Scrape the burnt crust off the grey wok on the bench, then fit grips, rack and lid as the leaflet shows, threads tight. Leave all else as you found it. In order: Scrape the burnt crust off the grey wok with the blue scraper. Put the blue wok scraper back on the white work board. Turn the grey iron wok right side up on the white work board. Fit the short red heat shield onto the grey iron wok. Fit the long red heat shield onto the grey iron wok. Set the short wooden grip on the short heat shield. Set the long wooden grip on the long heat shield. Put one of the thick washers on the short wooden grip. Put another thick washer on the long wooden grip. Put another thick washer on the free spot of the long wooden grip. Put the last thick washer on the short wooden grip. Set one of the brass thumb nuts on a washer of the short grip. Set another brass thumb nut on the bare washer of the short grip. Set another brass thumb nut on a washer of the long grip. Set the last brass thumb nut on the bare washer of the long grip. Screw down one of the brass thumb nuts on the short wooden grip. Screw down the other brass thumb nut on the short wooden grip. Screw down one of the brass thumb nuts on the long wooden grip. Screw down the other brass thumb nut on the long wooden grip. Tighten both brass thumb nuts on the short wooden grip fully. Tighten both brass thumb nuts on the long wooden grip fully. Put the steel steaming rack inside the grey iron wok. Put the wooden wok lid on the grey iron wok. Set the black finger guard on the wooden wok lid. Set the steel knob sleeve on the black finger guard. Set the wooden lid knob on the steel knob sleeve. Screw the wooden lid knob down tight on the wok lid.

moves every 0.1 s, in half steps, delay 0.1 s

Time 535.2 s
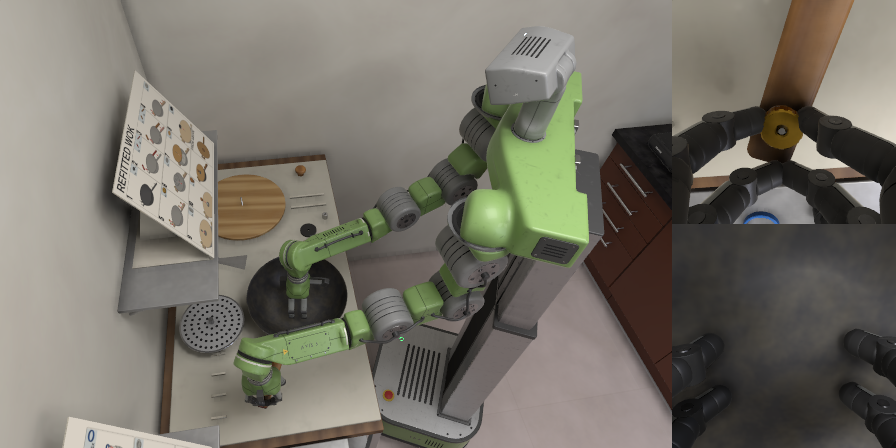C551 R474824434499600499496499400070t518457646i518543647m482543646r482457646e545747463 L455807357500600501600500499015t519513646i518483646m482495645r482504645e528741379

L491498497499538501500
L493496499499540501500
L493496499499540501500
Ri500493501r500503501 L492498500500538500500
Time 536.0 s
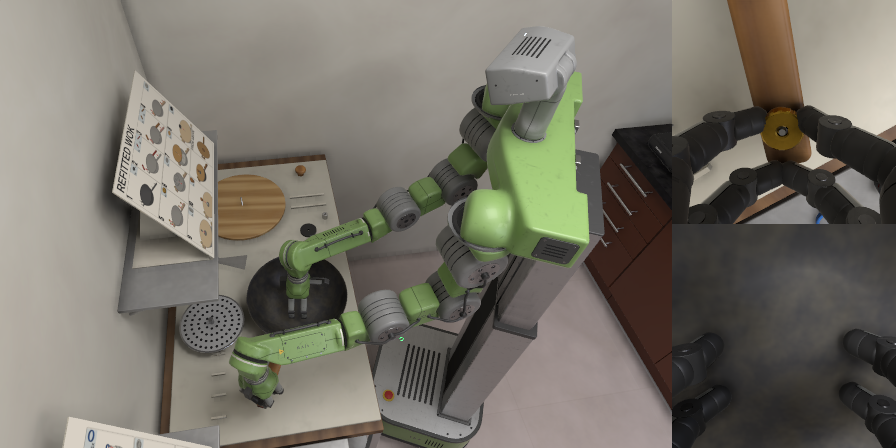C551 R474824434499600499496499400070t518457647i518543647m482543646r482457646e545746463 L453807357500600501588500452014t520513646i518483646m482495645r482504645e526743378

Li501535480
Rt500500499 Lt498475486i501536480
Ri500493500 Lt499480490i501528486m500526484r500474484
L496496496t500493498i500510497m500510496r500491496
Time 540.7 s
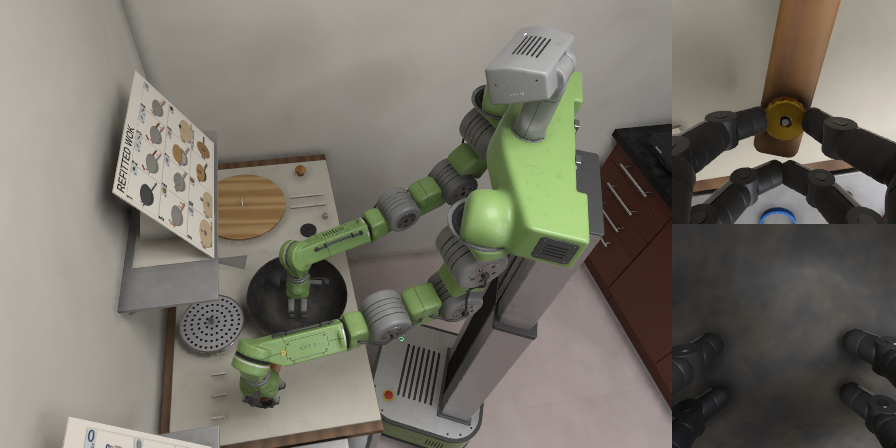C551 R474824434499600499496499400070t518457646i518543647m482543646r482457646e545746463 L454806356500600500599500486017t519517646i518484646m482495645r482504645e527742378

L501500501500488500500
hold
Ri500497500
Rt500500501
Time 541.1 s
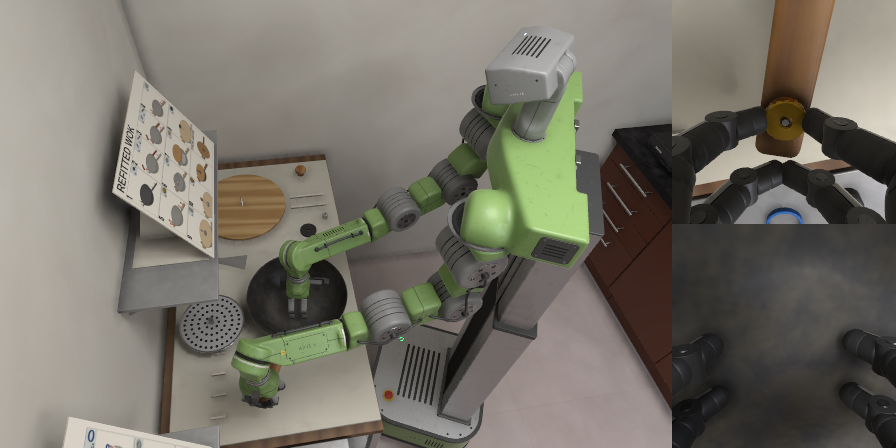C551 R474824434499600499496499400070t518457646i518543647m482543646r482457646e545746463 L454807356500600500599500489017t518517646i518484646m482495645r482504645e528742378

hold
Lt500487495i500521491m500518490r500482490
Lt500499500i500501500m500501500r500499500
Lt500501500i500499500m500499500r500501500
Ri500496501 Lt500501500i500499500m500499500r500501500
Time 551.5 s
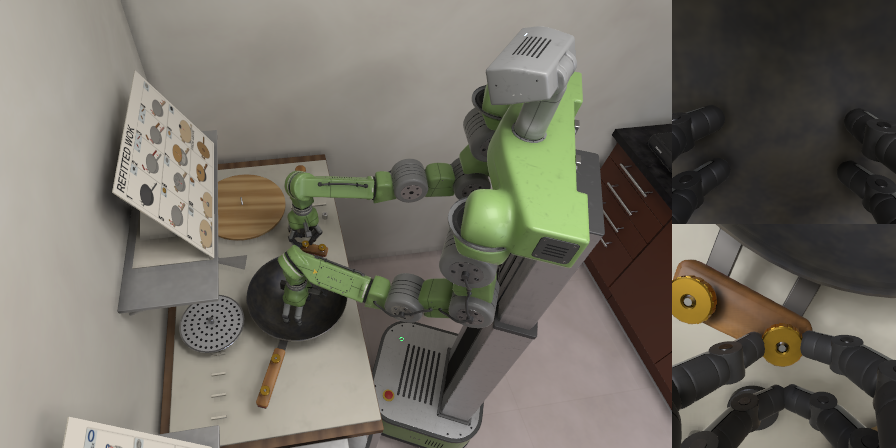C551 R477807483500600501403500474017t519483645i518516646m482505645r482495645e554740484 L473824429499600501471500404071t518543647i518457646m482458646r482543646e545759400

hold
Li500501502
R500500500500502500500 Lr500498501
hold
hold
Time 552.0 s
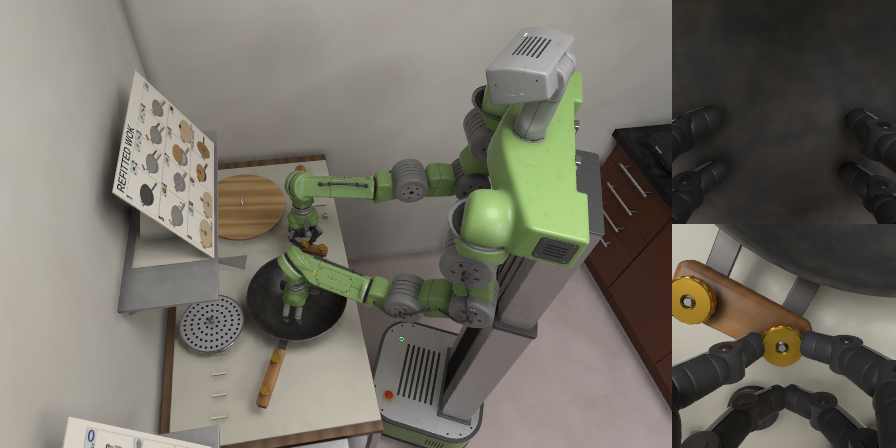C551 R477807483500600501403500475016t519483645i518516646m482505645r482495645e554740484 L473824429500600501471501404071t518543647i518457647m482457647r482543646e545759400

hold
hold
R500500500499502499500 Lr500497502
hold
R500500500500502500500
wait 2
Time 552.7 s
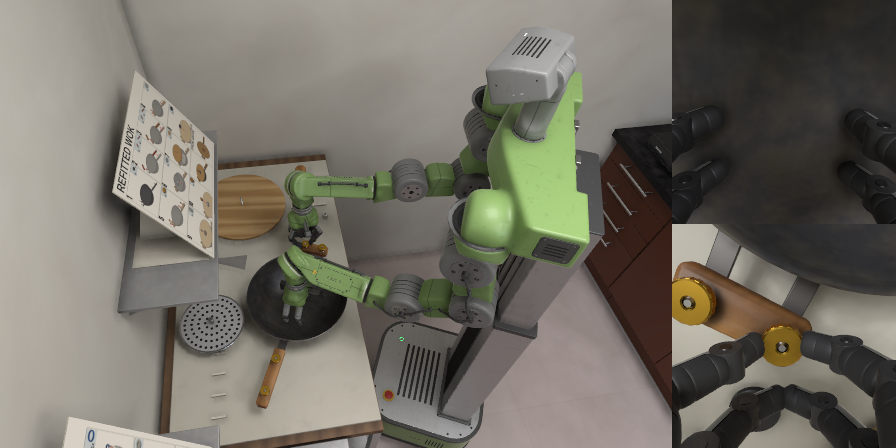C551 R478807483500600500403500476017t519483645i518516646m482505645r482495645e554740484 L473824429499600501471500404071t518543647i518457647m482457647r482543647e545759400

R500500500500506500500
R500500500500512500500 Li500502501
R503500500500520500500
R504500501499526499500
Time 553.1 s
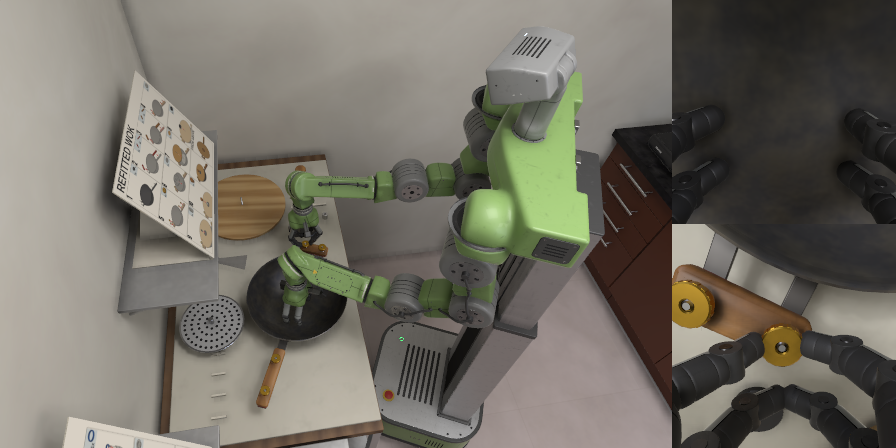C551 R478807483500600500402500480016t519483645i518516646m482505645r482495645e554740484 L473824429499600500471500404071t518543647i518457647m482457647r482543647e545759400

R504500501499532499500
R504500501500534500500
R504500498500532500500
R504500498500532500500
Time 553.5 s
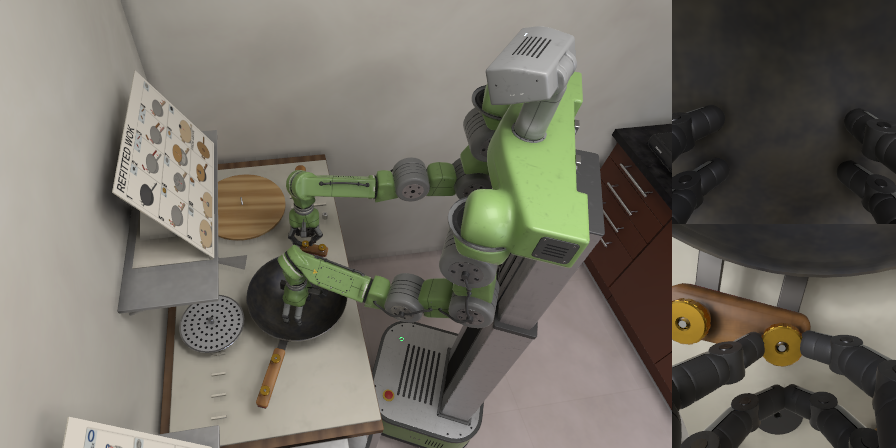C551 R479807483500600500400500504017t519483645i518516646m482505645r482495645e555739484 L473824429499600500471500404071t518543647i518457647m482457647r482543647e545759400

R504500498500532500500
R504500498501532499500
R504500498501528499500
R503500500500522500500
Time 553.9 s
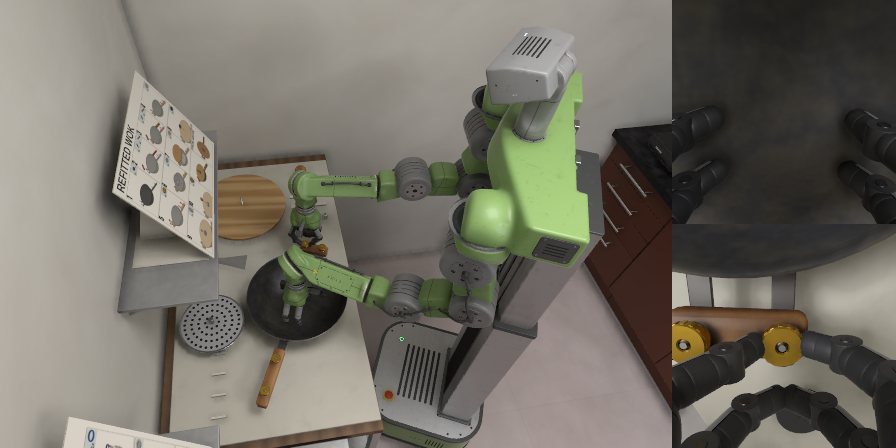C551 R480807483500600500403500523017t519483645i518516646m482505645r482495645e556738484 L473824429499600500471500404070t518543647i518457646m482457647r482543647e545759400

Lr500497500
hold
hold
R500498500500510500500
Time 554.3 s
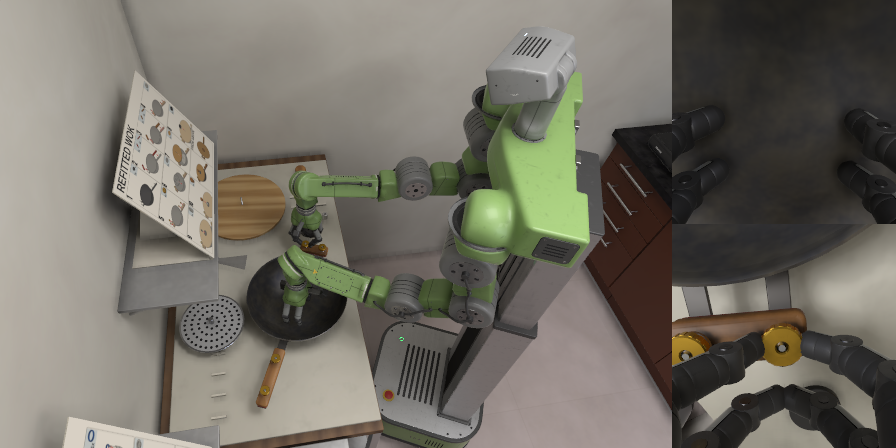C551 R480807483500600500405500533017t519483645i518516646m482505645r482495645e557738484 L473824429499600501471500404071t518543647i518457646m482457647r482543646e545759400

R501498499500518500500
R503500497500526500500 Lr500497501
R503500497500530500500
R503500497499530499500
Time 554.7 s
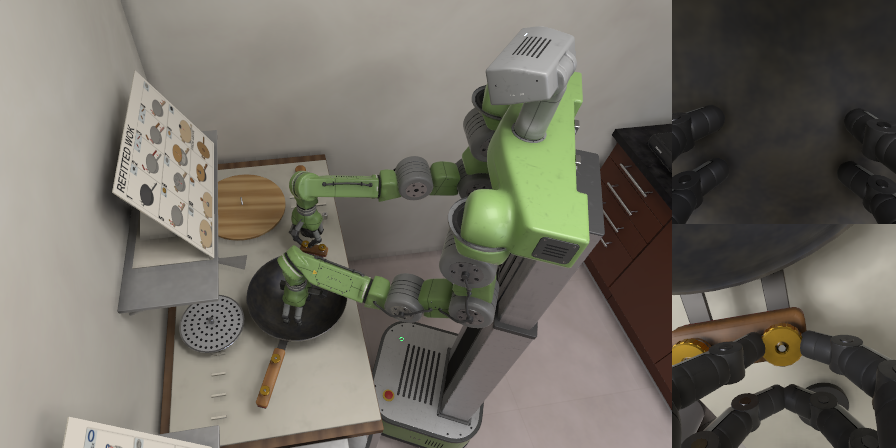C551 R481807483500600500409500542017t518483645i518516646m482505645r482495645e557738484 L473824429499600501471501404071t518543647i518457646m482457647r482543646e545759400

R503500497499524499500
R501500499500514500500 Lm500501500
Lr500497502
hold
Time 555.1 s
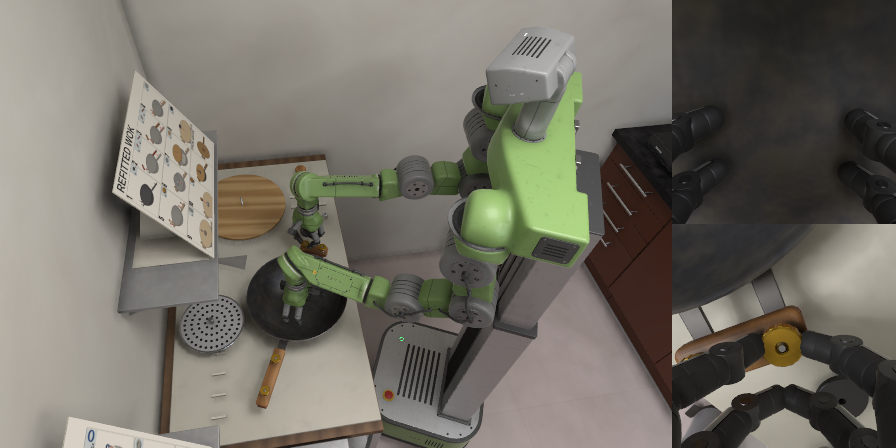C551 R481807482500600500418500557017t518483645i518516646m482505645r482495645e557737484 L473824429499600501471501404071t518543647i518457646m482457646r482543646e545759400

hold
hold
Rt500523489i500464478 Lm500500501
R497500500 Lm500500501
Lm500499500
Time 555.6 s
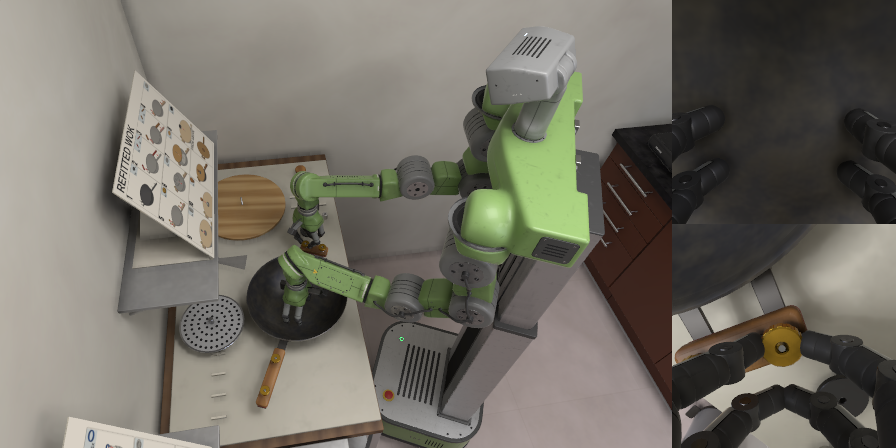C551 R481807482500600500418500557017t518483645i518516646m482505645r482495645e557737484 L473824429499600500471500404071t518543647i518457646m482457647r482543647e545759400

Re497526500 Li500502502m500499500r500497501
hold
hold
R499500499t501518492i500472485m500474484r500526484
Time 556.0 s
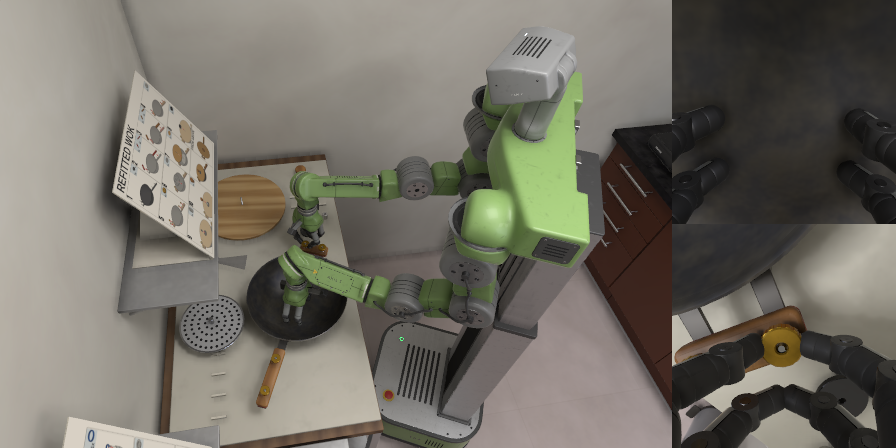C551 R481807482500600500418500557016t518483645i518515646m482505645r482495645e557738484 L473824429499600500471500404070t518543647i518457647m482457647r482543647e545759400

R499498499t500506498i500490497m500490496r500509496
Rt500499500i500501500m500501500r500499500
R499500499500494500500t500499500 Lr500497500
R496500502500474500500t500499499i500501499m500501499r500499499 Li500502501
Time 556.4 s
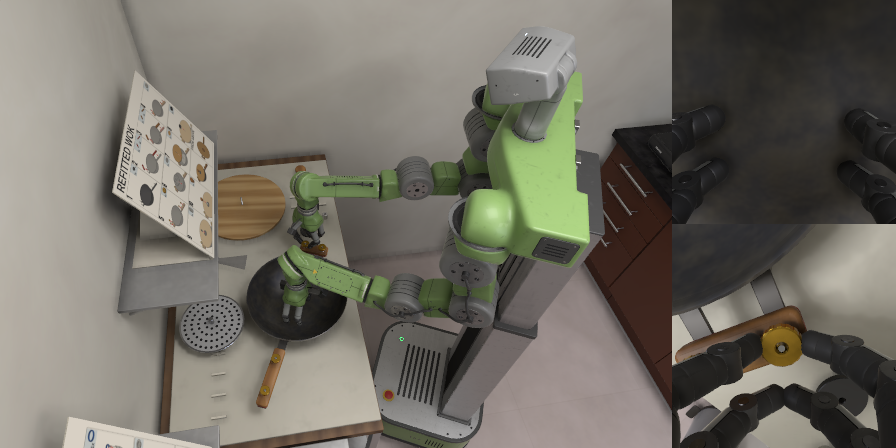C551 R481807482500600500417500556021t518481646i518518646m482507646r482493646e557738484 L473824429499600501471500404070t518543647i518457647m482457647r482543647e545759400

R492500503500448500500t500498500i500501500m500502500r500499500 Lm500501500
R486500503499420499500t500495500i500504500m500506500r500494500
R484502502500402500500t500494501i500506500m500513501r500487501
R484502502500406500500t500497501i500505500m500513501r500487501
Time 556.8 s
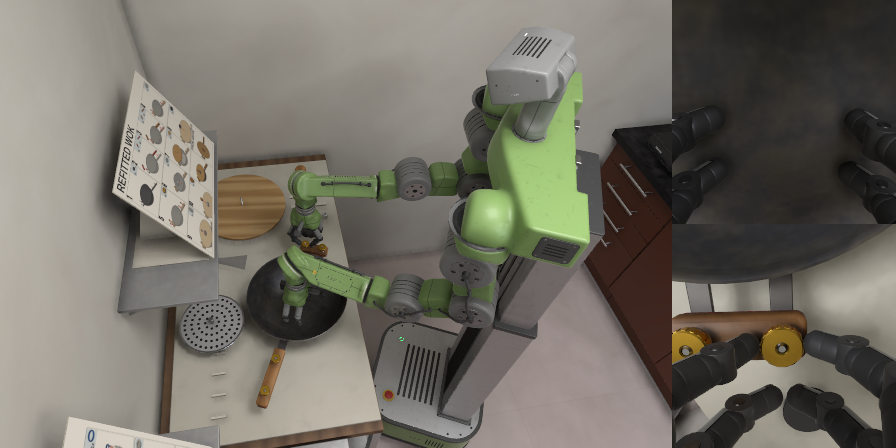C551 R479806483500600500400500509029t518476646i518521646m482513646r482487646e555739484 L473824429499600501471501404070t518543647i518457647m482457647r482543646e545759400

R489500500500426500500t500501501i500498501m500498501r500502501
R493500499500458500500t500504501m500496501r500504501
R496502499500484500500t500504500i500496500m500495500
Rt500505500i500494500m500494500r500506500
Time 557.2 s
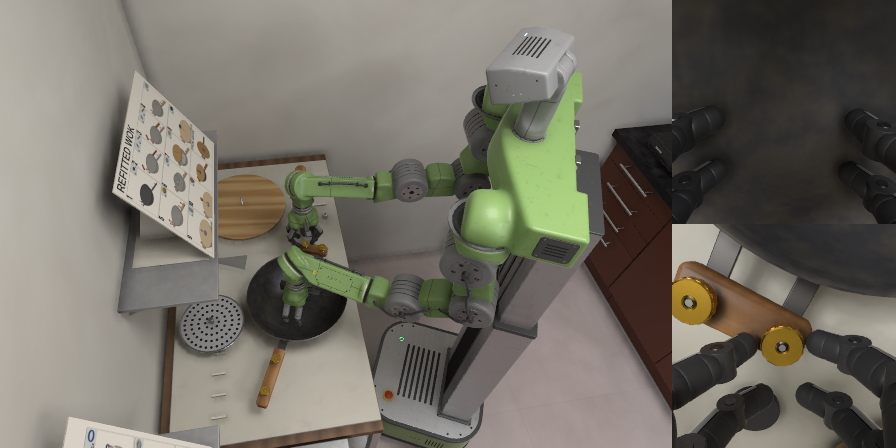C551 R477807483500600500403500474026t518478647i518520647m482514647r482486647e554740484 L473824429499600501471501404070t518543647i518457647m482457647r482543646e545759400

R500500500500502500500t500505500i500494500m500494500r500506500 Lr500496501
R500500500t500502500i500495500m500494500r500506500 Li500502501
Rt501499500i500499500m500494500r500506500
Rt501506497i500490496m500492496r500508496
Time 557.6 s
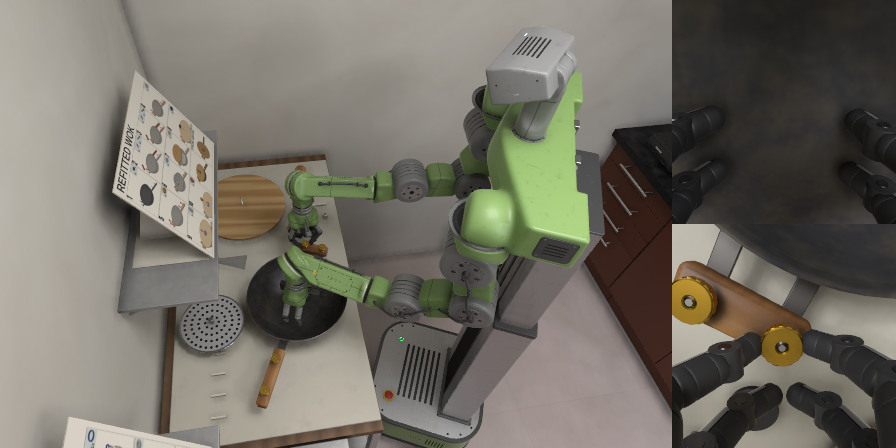C551 R477806483500600500403500474021t518481647i518517648m482508647r482492647e554740484 L473824429499600501471501404070t518543647i518457647m482457647r482543646e545759400

R500500500500502500500t500518493i500476489m500480488r500520488
Rt500526488i500464480m500469478r500531478
Rt500527486i500462477m500467476r500533476 Lr500496502
Rm500468477r500532477
R499500499500502500500t500526487m500468478r500532478
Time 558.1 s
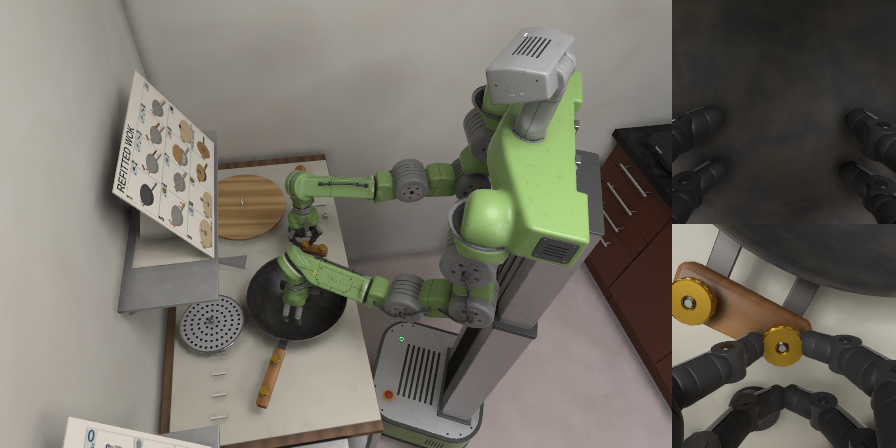C551 R478807483500600500403500475016t518483646i518516647m482505645r482495645e554740484 L473824429499600501471500404070t518543647i518457647m482457647r482543647e545759400

Lm500501499
Lr500496501
hold
Lm500499501
Lm500499501
hold
R500500500500502500500
R500500500500506500500
